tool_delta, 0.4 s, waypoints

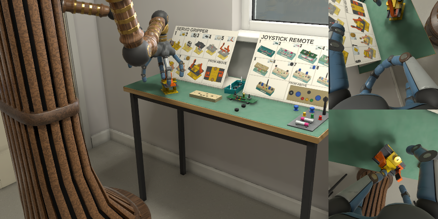R -37 546 1815, -1 100 0, 29 1 -96, 71, tips 0 4 177, 95 1 179, 0 95 179, -94 0 179. L -128 481 2055, 57 79 -23, -38 0 -92, 0, tips 0 8 162, 131 0 169, 0 -8 162, -131 0 169. Base. Camera 629, -2 37 93, 100 6 0

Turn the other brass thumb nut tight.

R498502493500500510503t500496502i500500500m500499501r500500500 L500500500t500499499i500500500m500503498r500500500 B500500500
